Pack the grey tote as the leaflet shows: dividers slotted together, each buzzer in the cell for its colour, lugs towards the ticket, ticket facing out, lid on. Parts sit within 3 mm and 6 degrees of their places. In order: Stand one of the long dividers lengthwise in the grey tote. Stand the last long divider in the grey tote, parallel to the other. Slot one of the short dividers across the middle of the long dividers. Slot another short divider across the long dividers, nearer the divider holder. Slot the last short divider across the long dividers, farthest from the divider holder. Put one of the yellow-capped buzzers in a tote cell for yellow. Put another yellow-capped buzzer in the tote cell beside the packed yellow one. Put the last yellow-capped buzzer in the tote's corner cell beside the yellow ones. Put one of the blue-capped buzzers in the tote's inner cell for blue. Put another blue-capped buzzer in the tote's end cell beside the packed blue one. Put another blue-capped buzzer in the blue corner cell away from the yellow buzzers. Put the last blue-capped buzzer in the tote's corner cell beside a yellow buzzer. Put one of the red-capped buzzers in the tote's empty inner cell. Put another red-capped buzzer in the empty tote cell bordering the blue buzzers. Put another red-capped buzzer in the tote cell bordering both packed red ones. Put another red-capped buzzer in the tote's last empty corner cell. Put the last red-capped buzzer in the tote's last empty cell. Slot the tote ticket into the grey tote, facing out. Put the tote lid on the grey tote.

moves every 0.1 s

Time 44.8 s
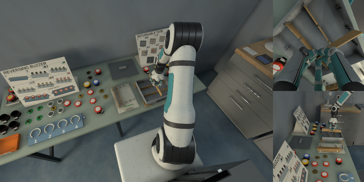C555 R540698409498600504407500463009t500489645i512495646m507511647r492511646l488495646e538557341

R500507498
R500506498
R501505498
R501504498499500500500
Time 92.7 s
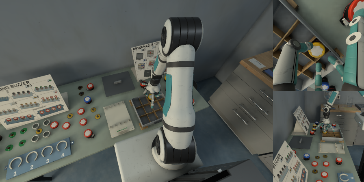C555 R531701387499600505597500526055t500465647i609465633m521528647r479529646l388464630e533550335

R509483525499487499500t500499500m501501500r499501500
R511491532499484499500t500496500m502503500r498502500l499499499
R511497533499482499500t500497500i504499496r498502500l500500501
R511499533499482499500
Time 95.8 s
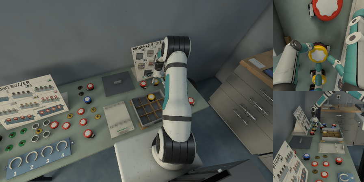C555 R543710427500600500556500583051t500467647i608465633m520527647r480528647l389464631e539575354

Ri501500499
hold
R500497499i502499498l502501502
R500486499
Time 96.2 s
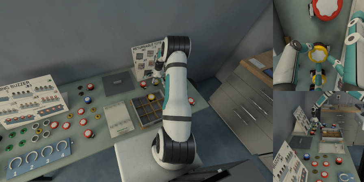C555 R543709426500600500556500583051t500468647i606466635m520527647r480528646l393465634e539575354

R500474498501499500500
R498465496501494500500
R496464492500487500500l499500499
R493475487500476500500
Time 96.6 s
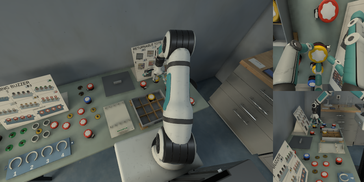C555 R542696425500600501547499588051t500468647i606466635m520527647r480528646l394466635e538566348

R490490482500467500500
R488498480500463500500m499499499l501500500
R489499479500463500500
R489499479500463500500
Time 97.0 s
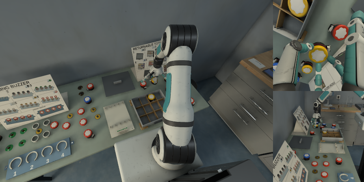C555 R537694417500600501495499600051t500468647i606466635m519527647r480528646l395466635e536559343

R489499479500463500500
R489499480501462500500
R489499480501462500500
R489499479501463499500
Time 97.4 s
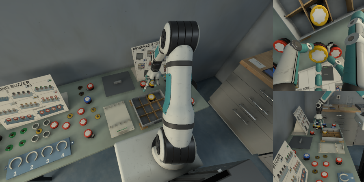C555 R532694408499600502441498581051t500468647i606466635m519527646r480528646l395466635e534555339

R489499479500463499500
R489499480500463500500
R490499480501463500500
R490499479501462499500
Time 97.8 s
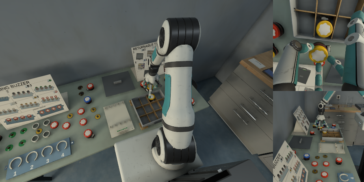C555 R527694399499600503407498536051t500468647i606466635m519527646r480528646l395466635e532551335

R489499479501462499500
R489499480501463499500
R489499480501463499500
R489499480501463499500
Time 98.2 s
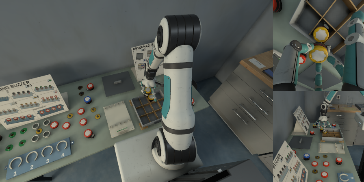C555 R522694391499600504402500479051t500468647i606466635m519527646r480528646l395466635e529547331

R490499479501463499500
R490499480501463499500
R490500481501465499500
R492503485501473499500
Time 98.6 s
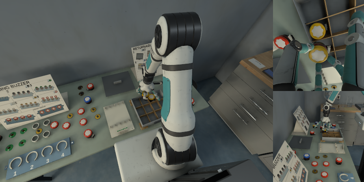C555 R517694382498600505429502430051t500468647i606466635m519527646r480528646l395466635e527544327

R495505489500482500500
R498504495500490500500
hold
hold
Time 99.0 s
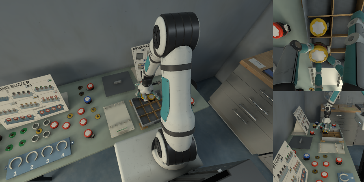C555 R516696380498600505442503418051t500468647i606466635m519527646r480528646l395466635e526544327

R501499499
R501501499
R502509500500499501500
R503517501
R502519501501499501500
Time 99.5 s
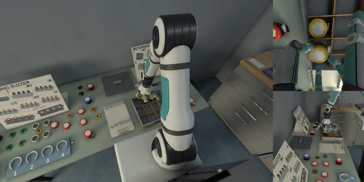C555 R516700380497600505443502418051t500468647i606466635m519527646r480528646l395466635e526547330

R501517499
R501516498
R501514499t500502499i502499498m499500500r501499500
R501508499t500501500i501500499m499500500
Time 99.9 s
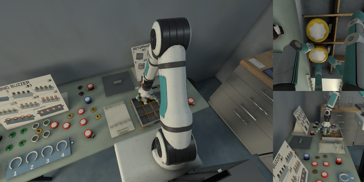C555 R516707380497600505443503418051t500468647i606466635m519527646r480528647l395466635e525552336

R501502499t500499500i501500500m501500500r500501500
Rm501500500
Rt500499500m501501500r499501500
Rt500499500i501500500r499501500
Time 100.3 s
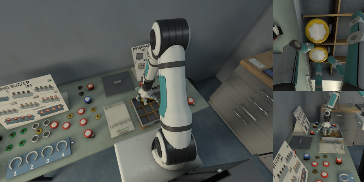C555 R516708380497600505443503418055t500466647i607466635m520528647r479530647l395466635e525552336

Rt500497500i502499499l498499499
Rt500498500i504499497r500499500l495499497
Ri505498496l495498496
Rl496499496
Ri503499497
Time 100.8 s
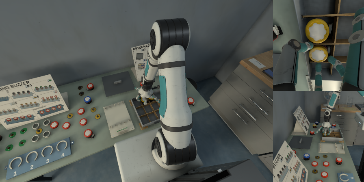C555 R516708380497600505443503418055t500464647i611464631m520528647r479529647l391464633e525552336

R501498500l498499498
R501488500l498499498
R504477501500502500500
R514476511499511501500l496499496
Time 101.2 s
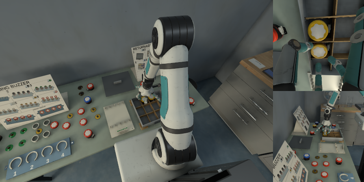C555 R518702381497600506440503420055t500464647i612464630m520529647r479529647l392465633e526549333

R524482523498520501500t500499500m501501500r500501500
R531490531498526501500t500497500m502503500r498503500
R534497535498529500500m502503500
R536499536498530500500
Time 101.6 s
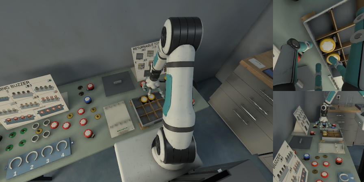C555 R531698395497600503413499450061t500461647i612464630m522531647r477531647l391465633e533550335

R535499535499530500500
R535499535499530500500
R535499535499530500500
R535500535499530500500
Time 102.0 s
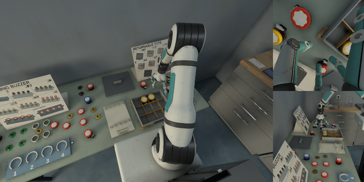C555 R547698411498600502400498494062t500461647i612464630m523532647r477532647l391465633e540558342

R534500535499530499500
R534499536499530499500
R535499536499530499500
R534499534500529499500
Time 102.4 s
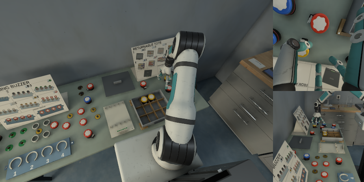C555 R562698427500600500408500540062t500461647i612464630m523532647r477532647l391465633e547569349

R531500531500527499500
R522506522500519500500
R512512513500511500500
R505509505501505499500
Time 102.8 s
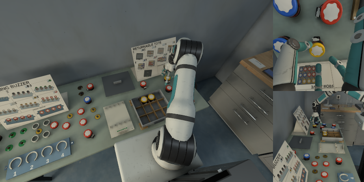C555 R570702436500600499422500562062t500461647i612464630m523532647r477532647l391465633e552580354

hold
hold
R500499499500500500500
hold
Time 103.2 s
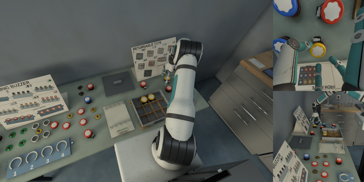C555 R571702436500600500422500562062t500461647i612464630m523532647r477532647l391465633e552581354

hold
R500505501
R500513503
R500516502
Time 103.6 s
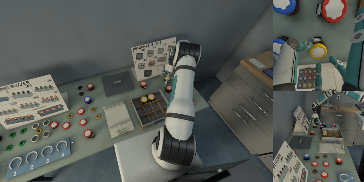C555 R571706437500600499422500562062t500461647i612464630m523532647r477532647l391465633e552584356

R499514500
R500507500501500500500
hold
hold
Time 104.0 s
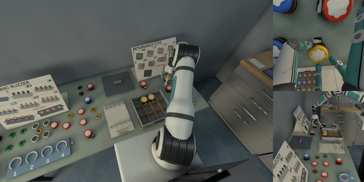C555 R571709437500600500422500562062t500461647i612464630m523532647r477532647l391465633e553587357

Rt500503500m499498500r501498500
Rt500507500m497496500r503496500
Rm497496500r503496500
Rt500507500m497496500r503496500
Rm497496500r503496500
